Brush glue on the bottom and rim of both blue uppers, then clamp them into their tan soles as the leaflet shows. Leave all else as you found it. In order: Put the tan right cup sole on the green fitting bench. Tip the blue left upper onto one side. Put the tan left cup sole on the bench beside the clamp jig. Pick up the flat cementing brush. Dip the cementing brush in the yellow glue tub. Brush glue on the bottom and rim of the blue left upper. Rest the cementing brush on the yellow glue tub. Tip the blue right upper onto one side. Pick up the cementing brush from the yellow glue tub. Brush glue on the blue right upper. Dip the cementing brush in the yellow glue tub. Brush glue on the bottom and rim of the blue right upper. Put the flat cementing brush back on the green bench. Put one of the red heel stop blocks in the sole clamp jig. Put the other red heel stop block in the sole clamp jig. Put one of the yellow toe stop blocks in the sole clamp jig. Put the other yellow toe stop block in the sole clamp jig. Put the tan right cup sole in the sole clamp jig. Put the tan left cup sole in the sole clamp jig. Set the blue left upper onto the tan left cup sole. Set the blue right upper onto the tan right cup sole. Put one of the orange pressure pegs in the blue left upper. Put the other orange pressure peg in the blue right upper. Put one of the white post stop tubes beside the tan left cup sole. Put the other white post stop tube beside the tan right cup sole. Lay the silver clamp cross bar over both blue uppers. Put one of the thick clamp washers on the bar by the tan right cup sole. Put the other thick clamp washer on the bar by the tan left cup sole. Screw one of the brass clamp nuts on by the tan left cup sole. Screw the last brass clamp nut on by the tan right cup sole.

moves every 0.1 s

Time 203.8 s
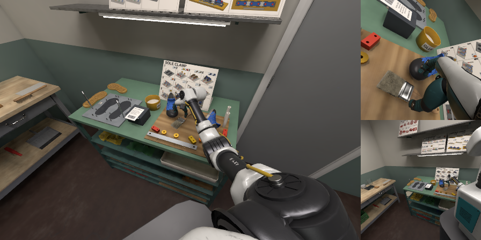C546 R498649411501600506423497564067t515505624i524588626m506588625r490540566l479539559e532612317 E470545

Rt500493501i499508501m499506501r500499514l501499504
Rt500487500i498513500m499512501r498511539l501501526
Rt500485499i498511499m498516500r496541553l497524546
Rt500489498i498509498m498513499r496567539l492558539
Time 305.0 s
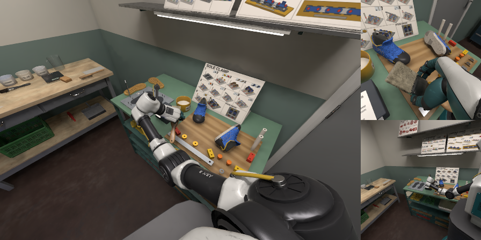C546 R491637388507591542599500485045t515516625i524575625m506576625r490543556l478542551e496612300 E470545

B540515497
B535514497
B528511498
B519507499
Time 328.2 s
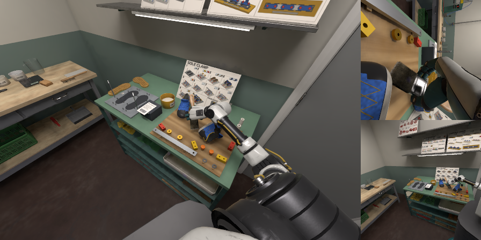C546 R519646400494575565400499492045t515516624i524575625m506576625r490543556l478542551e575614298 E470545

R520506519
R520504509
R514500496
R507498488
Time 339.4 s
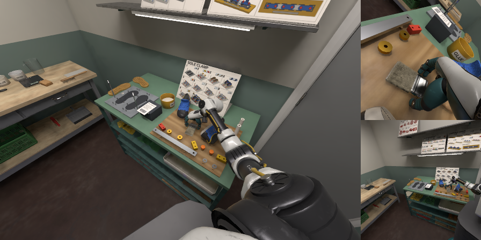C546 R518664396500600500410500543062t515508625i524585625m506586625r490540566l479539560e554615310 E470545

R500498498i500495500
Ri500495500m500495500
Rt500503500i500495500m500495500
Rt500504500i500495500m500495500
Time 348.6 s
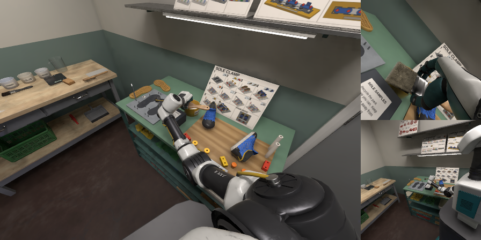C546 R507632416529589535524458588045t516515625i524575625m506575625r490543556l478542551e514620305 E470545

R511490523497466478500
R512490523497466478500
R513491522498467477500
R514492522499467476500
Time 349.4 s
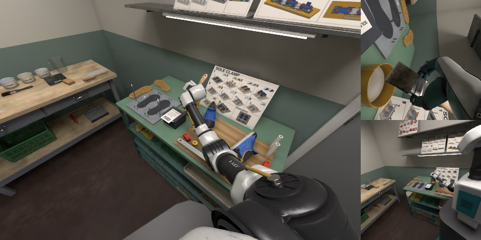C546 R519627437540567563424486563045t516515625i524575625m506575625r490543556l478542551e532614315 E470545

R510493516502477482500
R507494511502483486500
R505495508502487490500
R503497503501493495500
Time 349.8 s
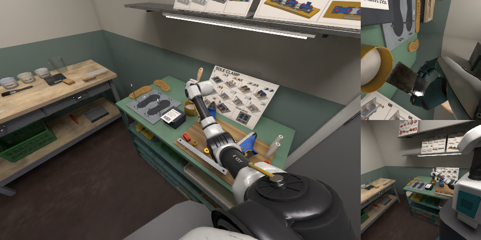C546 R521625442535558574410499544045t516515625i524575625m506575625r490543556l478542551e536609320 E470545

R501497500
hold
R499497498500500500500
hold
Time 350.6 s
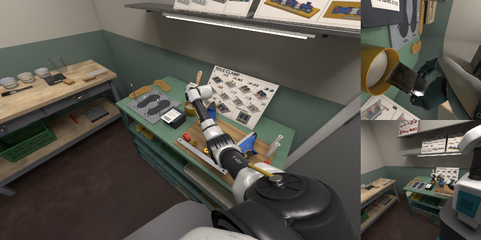C546 R521632442535557574410500543045t516515625i524575625m506575625r490543556l478542551e536610319 E470545

R497527496
R497524496
R498521496
R498519495
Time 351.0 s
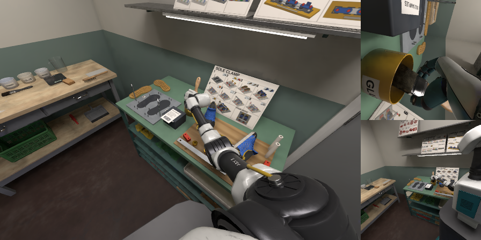C546 R520643441535556575410500543045t515515625i524575625m506575625r490543556l478542551e534612317 E470545

R499515496
R500506500
R502500503
R502497504
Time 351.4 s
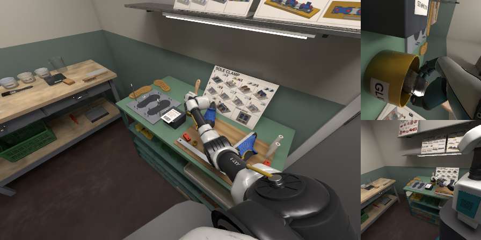C546 R521647442535556575410500543045t515515625i524575625m506575625r490543556l478542551e533612317 E470545

R502498503
hold
hold
hold
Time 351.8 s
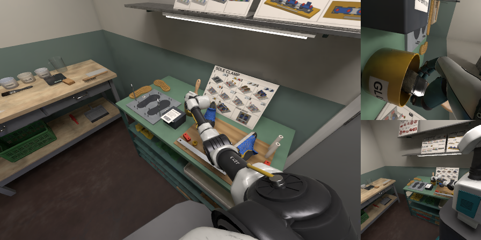C546 R521647443535556575410500543045t515515625i524575625m506575625r490543556l478542551e533610318 E470545

hold
hold
R500497498
hold
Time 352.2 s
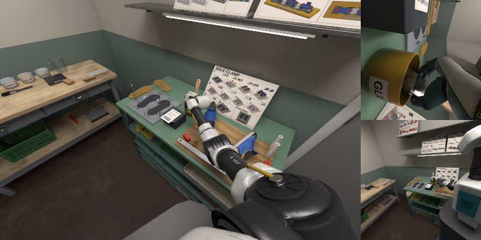C546 R521647443535556575410500543045t515515625i524575625m506575625r490543556l478542551e533610318 E470545

hold
R499497498
hold
hold
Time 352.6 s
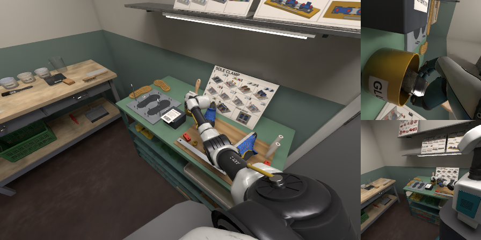C546 R521646443535556575410500543045t515515625i524575625m506575625r490543556l478542551e533610318 E470545

R499490497
R499483497
R500479498
R500478498
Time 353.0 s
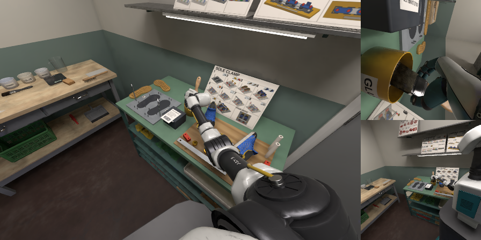C546 R521641442535556575410500543045t515515625i524575625m506575625r490543556l478542551e534611318 E470545

R500474499
R500470499
R500467500
R500466500
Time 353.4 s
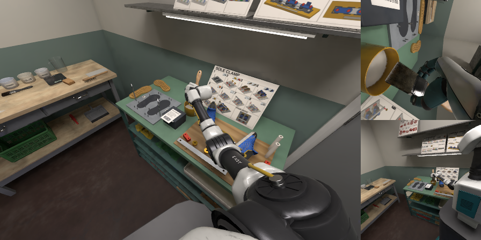C546 R521629443535556575410500543045t515515625i524575625m506575625r490543556l478542551e535610319 E470545

R500468499
R500473498
R500483498
hold
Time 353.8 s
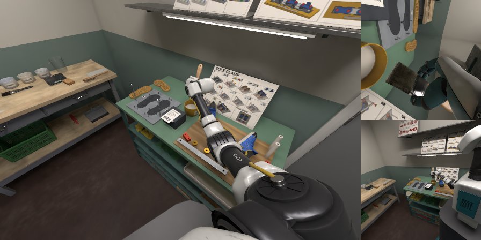C546 R521620442535556575410500543045t515515625i524575625m506575625r490543556l478542551e536608320 E470545

hold
hold
B500500495
B500502482
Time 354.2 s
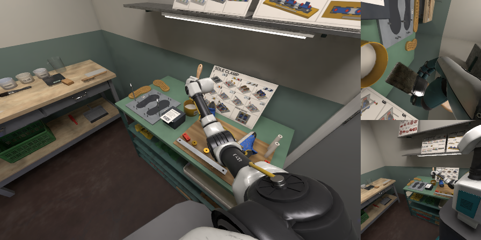C546 R521621442535556575410500543045t515515625i524575625m506575625r490543556l478542551e536608321 E470545

B500504464
B501505449
B501505442
B500505442
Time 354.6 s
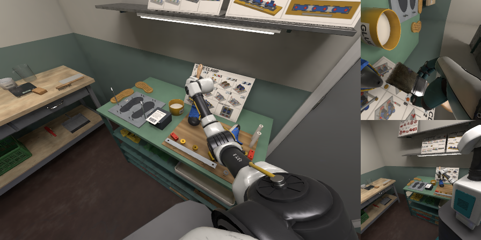C546 R521620442535556575410500543045t515515625i524575625m506575625r490543556l478542551e534608321 E470545

B500504450
B500503465
B500501484
hold
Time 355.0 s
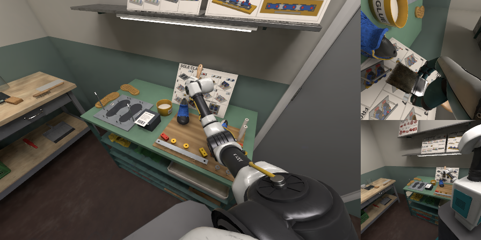C546 R521620443535556575410499543045t515515625i524575625m506575625r490543556l478542551e536608321 E470545

hold
hold
hold
hold
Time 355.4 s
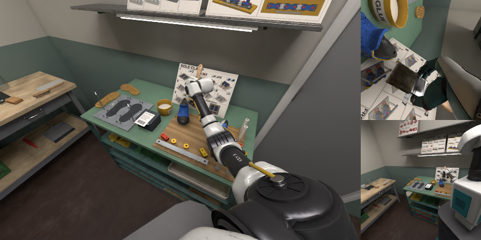C546 R521621442535556575410500543045t515515625i524575625m506575625r490543556l478542551e536608320 E470545

hold
hold
R501503497499496498500
R503508494497491496500
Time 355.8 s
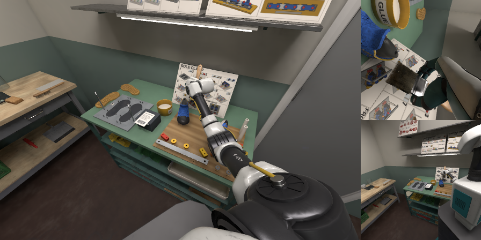C546 R521622442534556575408502540045t515515625i524575625m506575625r490543556l478542551e537608320 E470545

R506515490495486494500
R509520486494481493500
R516526478491478493500
R524529470487476493500
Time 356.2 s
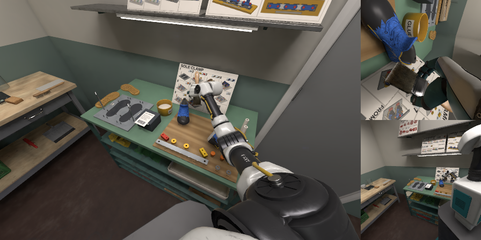C546 R526632435519562576402514513045t515515625i524575625m506575625r490543556l478542551e546607320 E470545

R532529464485475495500t503532492m499484494
R536527462485476497500
R538525464486479500500
R537523467488481501500
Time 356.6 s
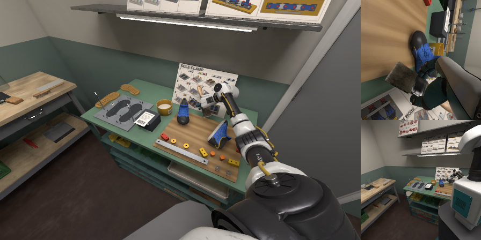C546 R540645421498576565404517477045t516515625i524575625m506575625r490543556l478542551e561603318 E470545

R530518472490485502500
R521513479493490502500
R511507487496495501500
R504501494
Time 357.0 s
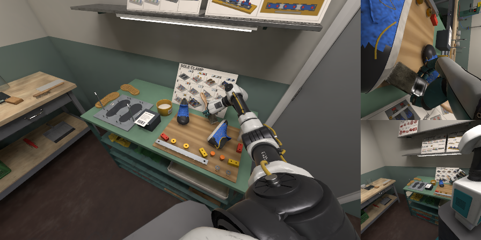C546 R547650414488580558408513464045t516515625i524575625m506575625r490543556l478542551e566599318 E470545

hold
hold
hold
R505499494
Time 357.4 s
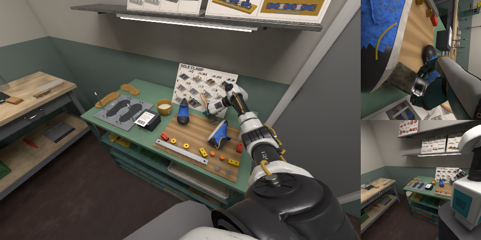C546 R547650414488581558408513464045t516515625i524575625m506575625r490543556l478542551e566599318 E470545

R510501490
R513501489500500499500
R513498491
R512493494
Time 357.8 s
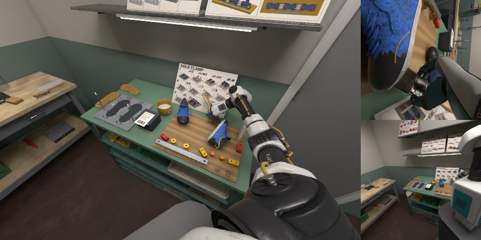C546 R552651410489581558408513464045t516515625i524575625m506575625r490543556l478542551e571599315 E470545

R510489497
R508486499t501532492
R507485498
R506484496
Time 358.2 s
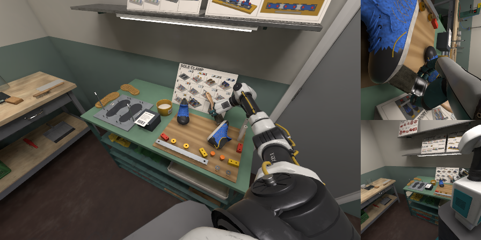C546 R556646410489581558408513464045t515515625i524575625m506575625r490543556l478542551e575597315 E470545

R503483494
R500483493
R498484492
R496486491
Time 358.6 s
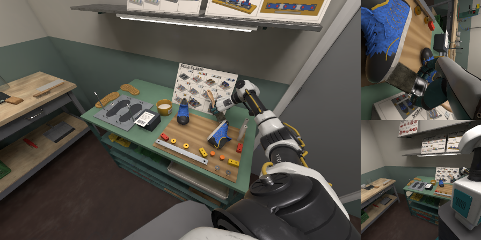C546 R556640408489581558408514464045t515515625i524575625m506575625r490543556l478542551e580594313 E470545

R493488490
R490490489
R489493489
R487495489
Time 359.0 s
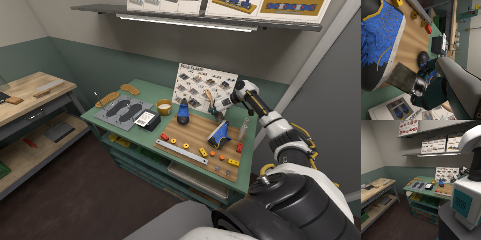C546 R552638404489581558408514464045t515515625i524575625m506575625r490543556l478542551e585593309 E470545

R486498491
R487506503
R490517516
R495529523
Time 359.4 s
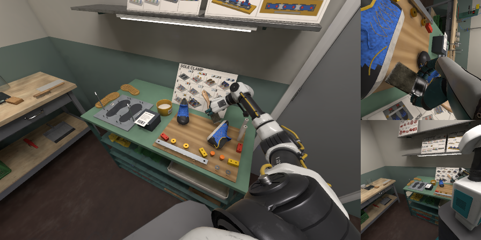C546 R548642408489581558408513464045t515515625i524575625m506575625r490543556l478542551e580597311 E470545

R501534521
R507525509
R511511496
R514500490501500500500
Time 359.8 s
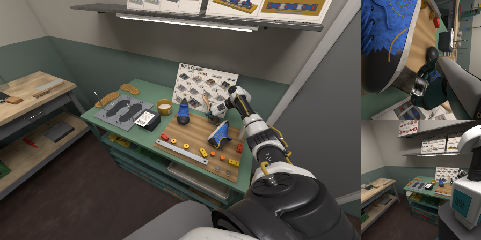C546 R552652410489581557408513464045t515515625i524575625m506575625r490543556l478542551e571599315 E470545

R513495490
R511490495
R509488498
R508486499
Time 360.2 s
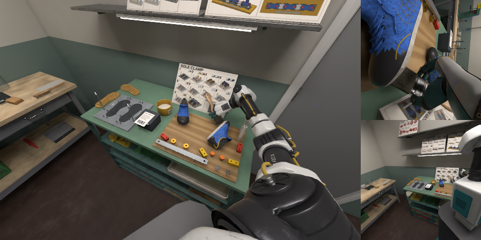C546 R556649409489581558408513464045t515515625i524575625m506575625r490543556l478542551e575597314 E470545

R507485497
R505484495
R503483494
R500484492
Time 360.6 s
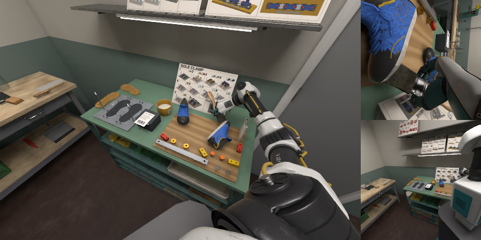C546 R558643408489581558408513464045t515515625i524575625m506575625r490543556l478542551e580595313 E470545

R497484492
R494486491
R492488490
R490490490
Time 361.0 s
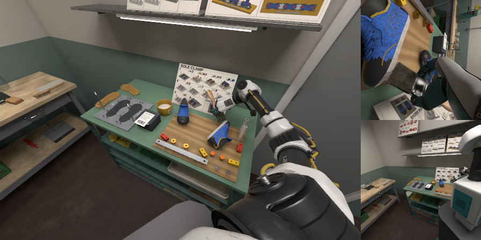C546 R556638405489581558408513464045t515515625i524575625m506575625r490543556l478542551e585592309 E470545

R488493490
R486495490
R485499493
R487508505
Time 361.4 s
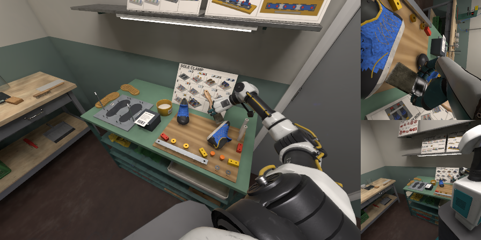C546 R550638402489581558408513464045t515515625i524575625m506575625r490543556l478542551e588591307 E470545

R491519517
R497530522
R503534519
R507524506
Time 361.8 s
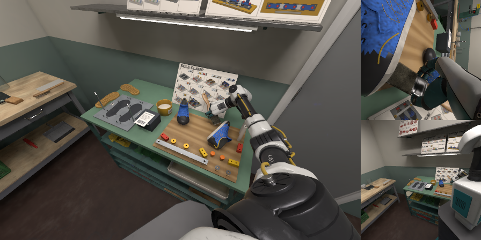C546 R550650410488581557408512464045t515515625i524575625m506575625r490543556l478542551e573599314 E470545

R511509495
R514498490
R514494491
R511491495
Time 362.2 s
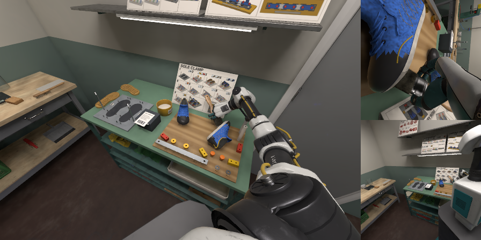C546 R556651408489581558408513464045t515515625i524575625m506575625r490543556l478542551e576598313 E470545

R509488498
R508486498
R507484497
R504484495
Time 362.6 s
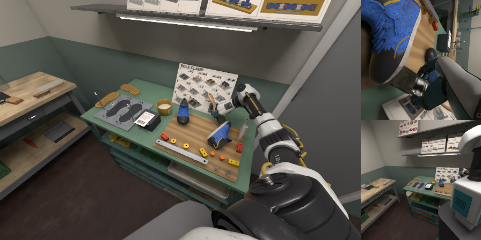C546 R559646408489581558408513464045t515515625i524575625m506575625r490543556l478542551e579595312 E470545

R502483494
R499484493
R497484492
R494486491
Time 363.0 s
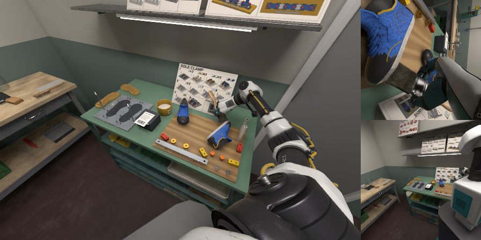C546 R558640405489581558408513464045t515515625i524575625m506575625r490543556l478542551e585592310 E470545

R492488490
R490491490
R487493490t503532492m500485495
R485494491
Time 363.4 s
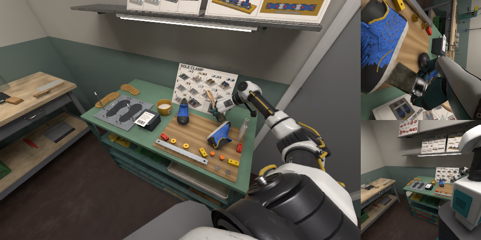C546 R554637402489581558408513464045t515515625i524575625m506575625r490543556l478542551e589589307 E470545

R484493494
R484489503
R484486510
R489489509
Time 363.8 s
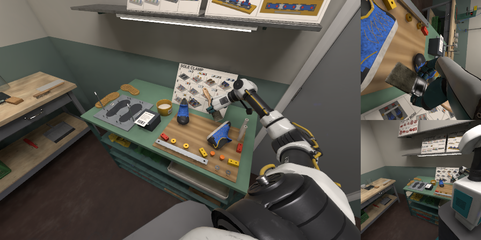C546 R548633404489581558408513464045t515515625i524575625m506575625r490543556l478542551e587592308 E470545

hold
hold
hold
hold
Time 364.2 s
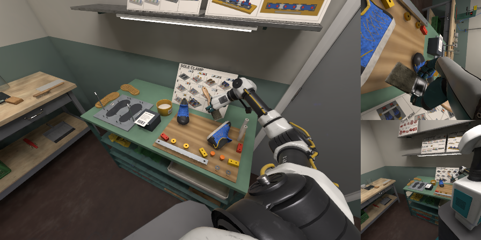C546 R548633404489581558408513464045t515515625i524575625m506575625r490543556l478542551e585592309 E470545

hold
hold
R500499499
hold
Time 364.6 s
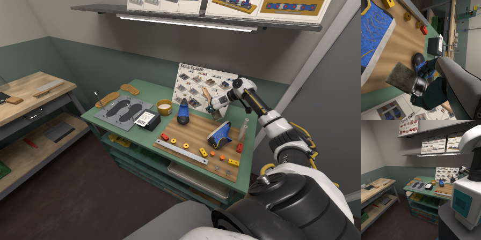C546 R548633404489581558408513464045t515515625i524575625m506575625r490543556l478542551e585592309 E470545

hold
hold
R487503489500499502500
R474508478500499504500
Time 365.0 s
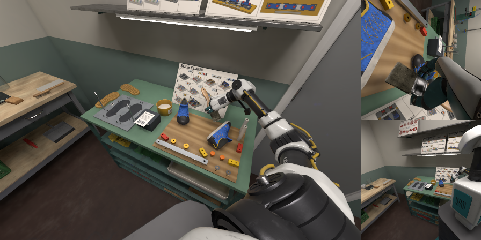C546 R544635402487581557408511463045t515515625i524575625m506575625r490543556l478542551e586593308 E470545

R463512468500499507500
R458514463501499509500
R462513465501499509500
R471509473501499507500
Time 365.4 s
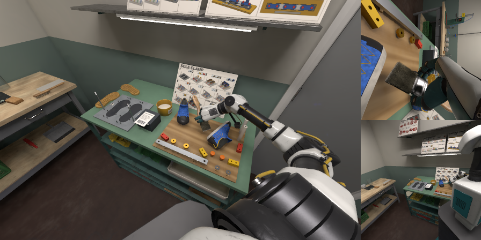C546 R529641388477578558407501462045t515515625i524575625m506575625r490543556l478542551e593592301 E470545

R484504486
hold
R498499499
hold
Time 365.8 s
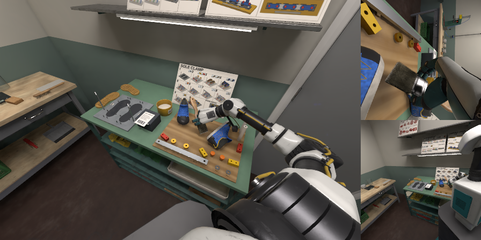C546 R526642386476578558408500462045t515515625i524575625m506575625r490543556l478542551e594593299 E470545

hold
hold
hold
R499498500
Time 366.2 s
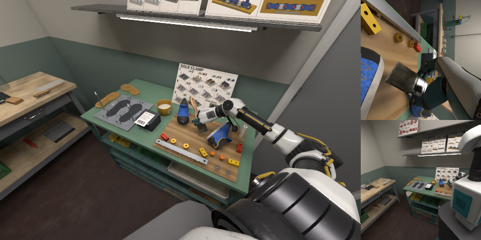C546 R526642386476578558408500462045t515515625i524575625m506575625r490543556l478542551e594593299 E470545

hold
R499499500
hold
hold
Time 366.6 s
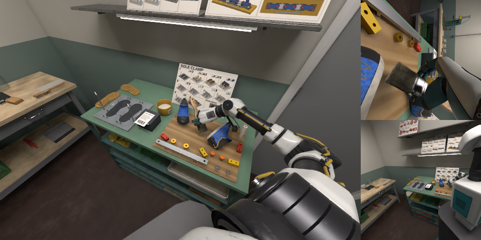C546 R526642386476578558408500462045t515515625i524575625m506575625r490543556l478542551e594594299 E470545

hold
R503499494
R507501490
R509502487501500501500
